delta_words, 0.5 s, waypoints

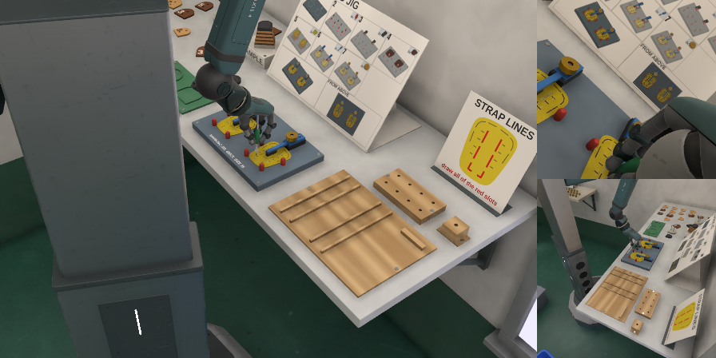R -15 928 1157, 0 100 0, 81 0 59, 2, tips 15 38 124, 24 52 125, 6 57 125. Base. Camera 1823, 1 67 74, 100 -2 0

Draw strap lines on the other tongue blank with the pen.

R right 3 close 2t500507498i499498500m500494497 B500500500
